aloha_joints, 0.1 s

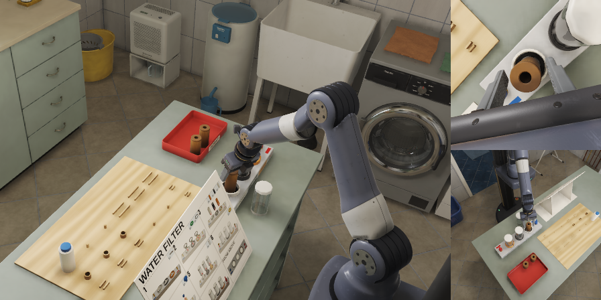R joints 28 47 84 0 29 0, 547 -258 107, 29 -15 -95, -48 -88 0, 57. Torso joints 592. Base. Camera 155 884 1198, 27 -72 -64, -90 -43 10
[0.489, 0.827, 1.474, 0.002, 0.509, 0.005, 0.52, 0.592, 0.000, 0.000, 0.000]

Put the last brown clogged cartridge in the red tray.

[0.490, 0.828, 1.471, 0.003, 0.512, 0.004, 0.16, 0.592, 0.000, 0.000, 0.000]
